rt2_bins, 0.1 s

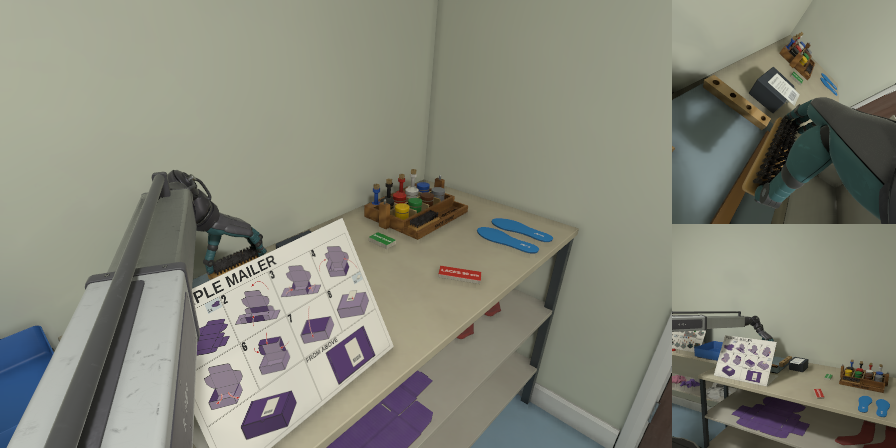R 727 -462 157, 0 0 -100, 0 -100 0, 93, tips 16 -14 120, 22 109 117, 4 107 121, -12 101 120, -28 99 100. Base. Camera -49 -66 675, 66 -60 -46, -68 -73 -2

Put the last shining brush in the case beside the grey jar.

0 124 117 130 128 128 127 4 128 128 128 128 128 128 128 127 129 128 128 128 128 128 128 128 128 128
